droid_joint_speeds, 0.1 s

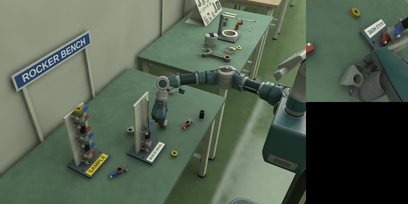R joints 83 19 -91 52 116 -78 -82, 626 -36 760, 4 -12 -99, -34 93 -13, 16, tips 15 25 124, 15 68 125, 6 44 67, -10 40 59, -21 40 53. Torso joints 543. Base. Camera 96 978 1825, 39 -67 -63, -87 -50 0

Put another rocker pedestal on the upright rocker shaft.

[0.12, 0.04, 0.07, 0.09, 0.00, -0.12, 0.11, 0.99, 0.000, 0.000, 0.000, 0.000, 0.000, 0.000, 0.000, 0.000, 0.000, 0.000, 0.000, 0.000, 0.000, 0.000, 0.000, 0.000, 0.000, 0.000, 0.00]
